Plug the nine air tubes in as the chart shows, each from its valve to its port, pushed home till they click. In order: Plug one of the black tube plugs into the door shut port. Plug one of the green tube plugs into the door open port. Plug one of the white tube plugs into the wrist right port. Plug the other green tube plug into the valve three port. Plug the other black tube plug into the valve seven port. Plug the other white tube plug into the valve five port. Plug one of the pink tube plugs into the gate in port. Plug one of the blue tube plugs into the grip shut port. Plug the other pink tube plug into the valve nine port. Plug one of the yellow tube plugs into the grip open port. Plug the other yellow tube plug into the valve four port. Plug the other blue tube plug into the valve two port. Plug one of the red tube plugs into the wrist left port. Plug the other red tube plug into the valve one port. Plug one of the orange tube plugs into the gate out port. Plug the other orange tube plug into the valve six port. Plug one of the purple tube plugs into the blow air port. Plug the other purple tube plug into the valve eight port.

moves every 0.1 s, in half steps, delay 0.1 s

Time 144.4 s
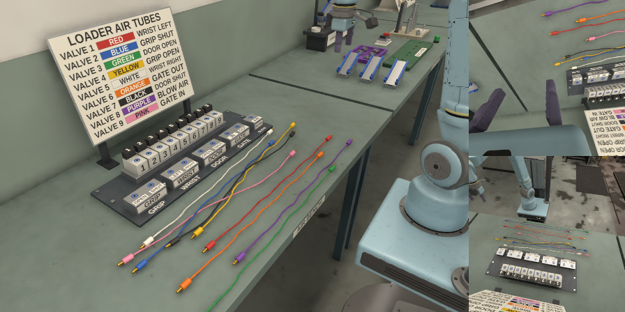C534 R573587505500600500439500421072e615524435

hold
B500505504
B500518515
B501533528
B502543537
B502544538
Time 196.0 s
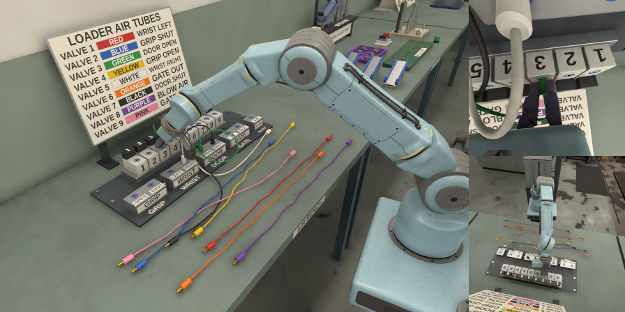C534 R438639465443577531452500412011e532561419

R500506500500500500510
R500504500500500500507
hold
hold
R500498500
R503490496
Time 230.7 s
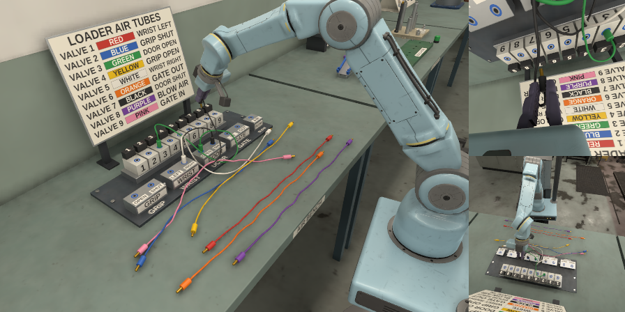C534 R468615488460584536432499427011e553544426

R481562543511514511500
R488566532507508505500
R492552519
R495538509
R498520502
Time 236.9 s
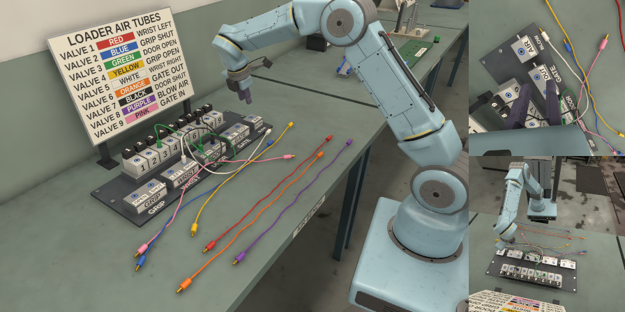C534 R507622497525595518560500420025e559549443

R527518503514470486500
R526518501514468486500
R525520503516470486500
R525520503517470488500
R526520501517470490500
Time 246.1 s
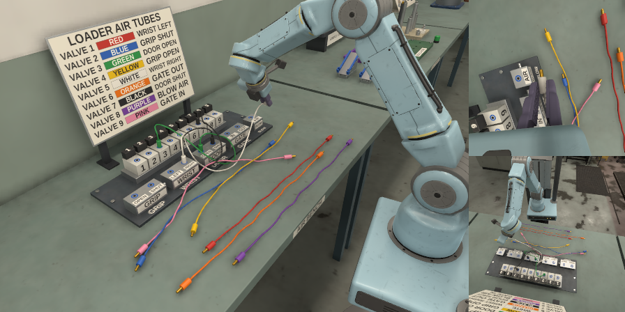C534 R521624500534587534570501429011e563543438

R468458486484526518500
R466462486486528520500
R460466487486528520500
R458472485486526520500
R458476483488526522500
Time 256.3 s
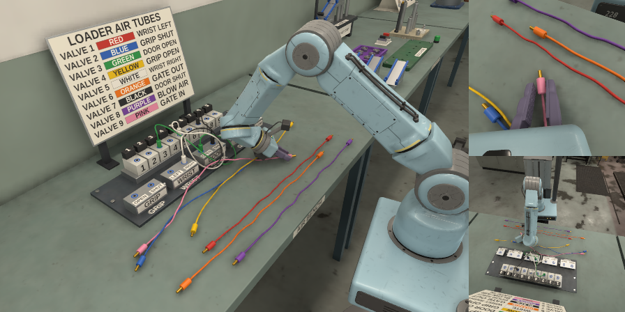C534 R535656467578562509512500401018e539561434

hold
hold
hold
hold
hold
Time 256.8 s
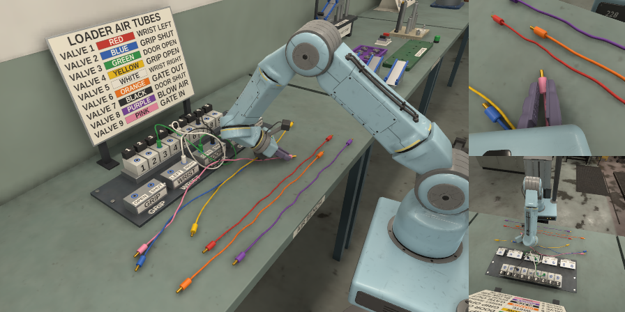C534 R535656467578562509512500401011e539561434

hold
R500488500
R498472500500500504500
R496456502499500512500
R494446503497500523500
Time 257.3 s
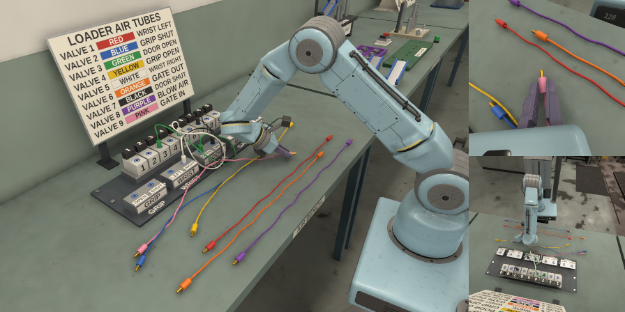C534 R535652467577564509512500401011e540558434

R490436503496502531500
R488432503496502535500
R487434506496500537500
R485436506496500537500
R480440504496500537500
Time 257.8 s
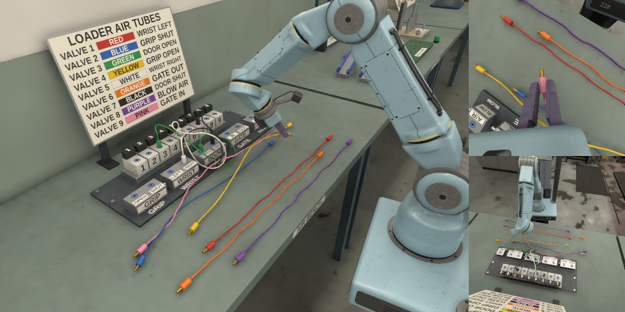C534 R532634469554584506512500401011e558543430

R479444507495500539500
R475448509494500537500
R471450512496500537500
R463456512497500539500
R460462515497500539500
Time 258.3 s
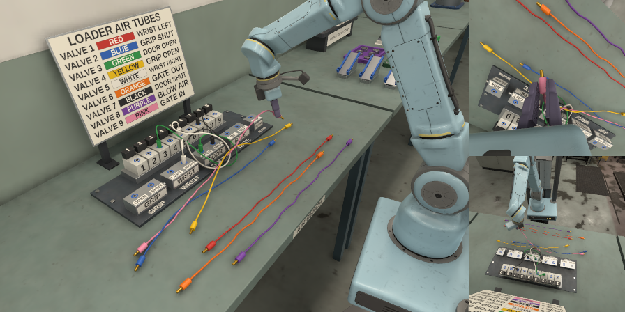C534 R524619471521598502511500401011e573534427

R452474518496500537500
R448482520494500537500
R446492523495502539500
R444502523497502539500
R445512525497500539500
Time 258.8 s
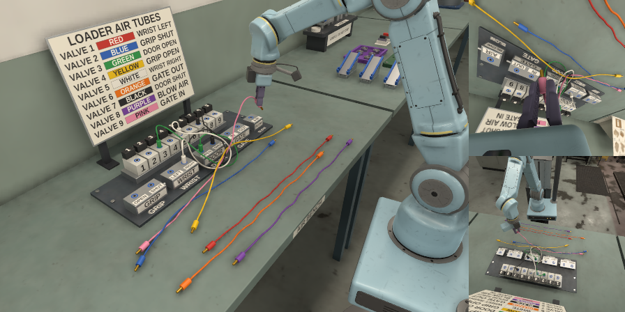C534 R511613476485599498511500401011e578532429

R445520527497500539500
R447528529496500537500
R447538531495500539500
R452548534495500539500
R460556533496500535500
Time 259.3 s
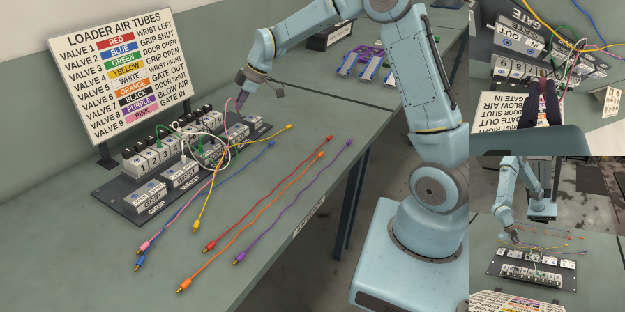C534 R496620484451587494511500401011e578537440

R467564526497500525500
R474564519499502512500
R483554512
R493540505
R498522502
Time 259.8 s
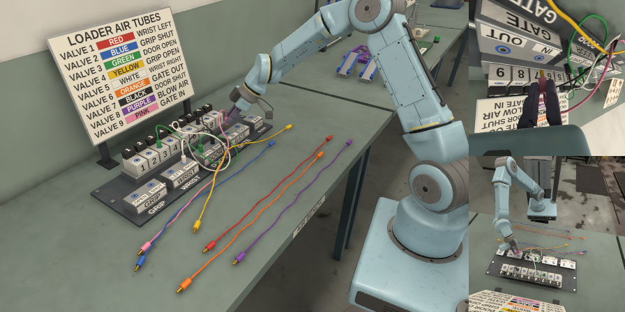C534 R489635490439579493511500401011e577548456

R498512500
hold
hold
hold
hold
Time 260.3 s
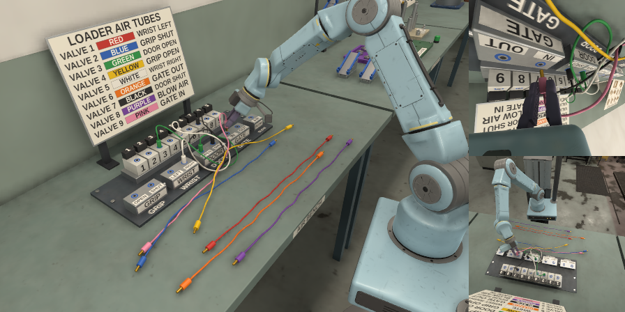C534 R488638490439579494511500401011e577549458

hold
hold
hold
hold
hold
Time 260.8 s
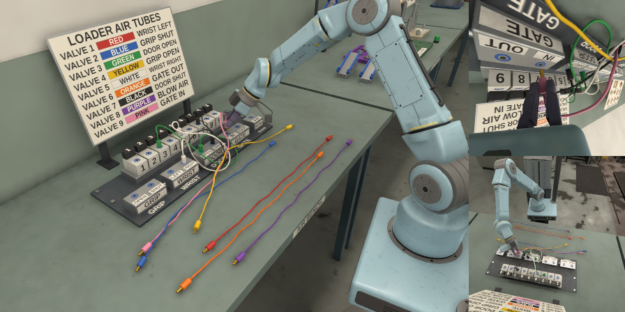C534 R488638490439579494511500401011e577549458

hold
hold
R500504500498500502500
R500508502
R502512502498500502500
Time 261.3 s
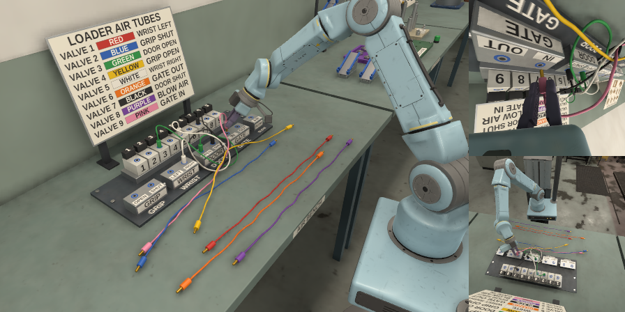C534 R488638490438579493511500401011e577550459

R500516498
R500520500
R500526500
R500530500
R500530500
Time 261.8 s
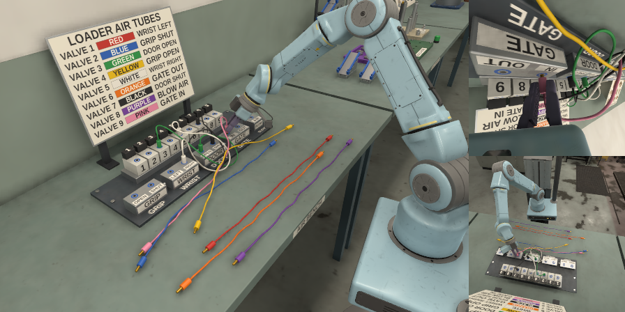C534 R489642490437577493511500401011e578552462

R500528500500500498500
hold
hold
R500514500498500498500
R500506500498500500510
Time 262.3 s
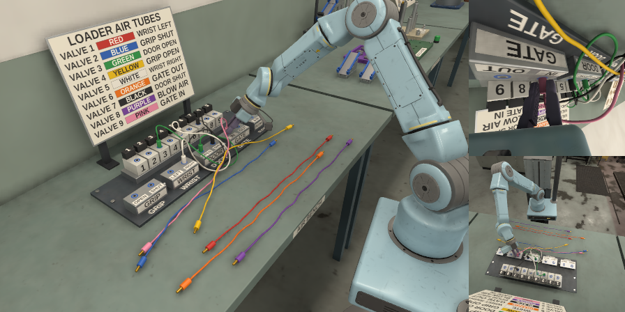C534 R488644490436577493511500401011e578553464

R500504500500500500507
hold
hold
R502498500
R506492499
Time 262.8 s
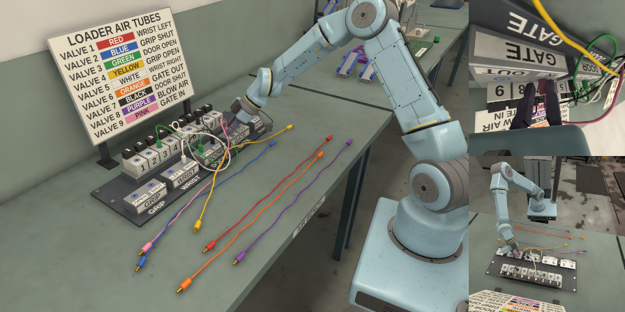C534 R489644490436577493511500401018e579554464

R512480497
R520460498
R524440499
R520418500
R510406497500502498500
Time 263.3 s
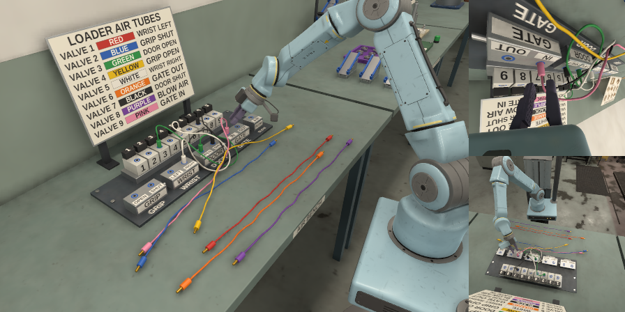C534 R493633490436577493511500401018e583548459

R496412484499510492500
R486430471500520484500
R477450458500528480500
R474468451499530478500
R472482449497530478500
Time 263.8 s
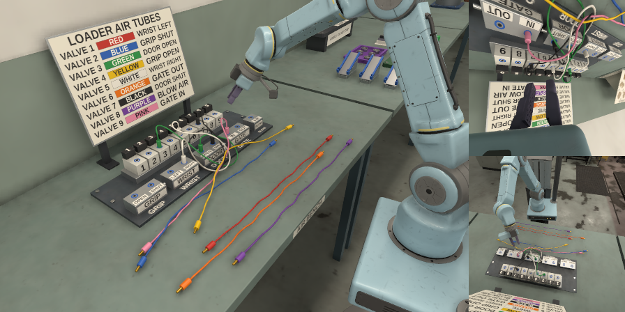C534 R491614484444583501497499400018e579536439

R471490447497530478500
R471496447495530476500
R469500447495530478500
R472504449493530479500
R472504449491530479500
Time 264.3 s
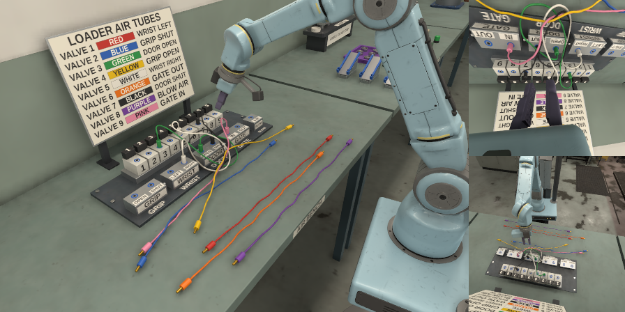C534 R483612468466593512466500406018e568535423

R472506451489532479500
R472508451489530479500
R474508453487530479500
R474508453486530482500
R476510455486530484500
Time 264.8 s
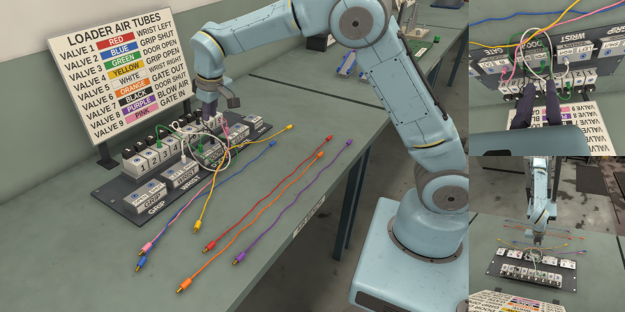C534 R476613454488599508440500420018e555540416

R476510455486530484500
R475512457484528486500
R475512457482528486500
R477512456480530486500
R476512455480530488500
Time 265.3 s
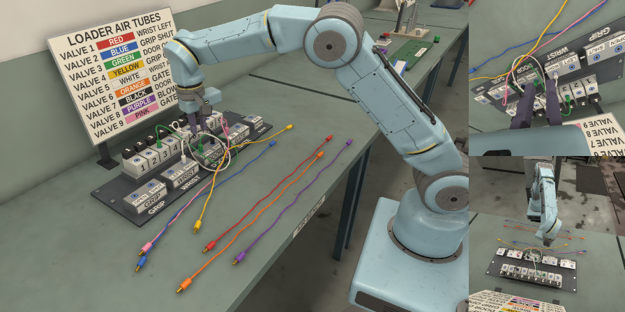C534 R469616442504600495420500440018e543548414

R477514456480530488500
R477514456481530490500
R475516457479530492500
R477516456479530492500
R477516456479530492500
